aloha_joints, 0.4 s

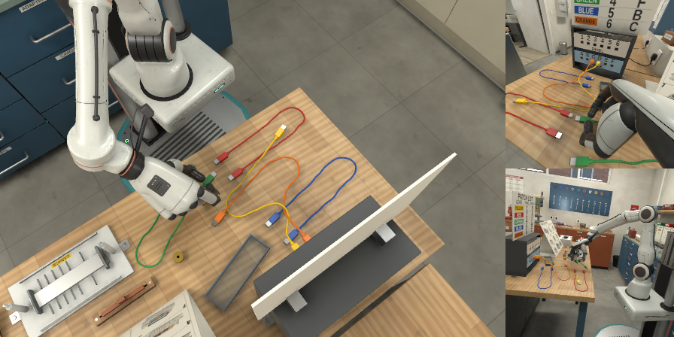R joints 49 1 119 -108 -73 137, 475 -180 39, 1 48 -88, 100 -4 -2, 1, tips 26 51 154, 26 82 157, 9 64 88, -14 60 79, -31 60 72. Torso joints 372. Base. Camera 839 -335 955, -31 26 -91, 71 70 -4
[0.849, 0.023, 2.079, -1.884, -1.269, 2.395, 0.01, 0.026, 0.051, 0.154, 0.026, 0.082, 0.157, 0.009, 0.064, 0.088, -0.014, 0.060, 0.079, -0.031, 0.060, 0.072, 0.372, 0.000, 0.000, 0.000]

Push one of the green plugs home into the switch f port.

[0.814, -0.137, 2.244, -1.802, -0.950, 2.353, 0.00, 0.027, 0.064, 0.147, 0.029, 0.068, 0.148, 0.009, 0.063, 0.088, -0.015, 0.061, 0.079, -0.031, 0.060, 0.072, 0.372, 0.000, 0.000, 0.000]
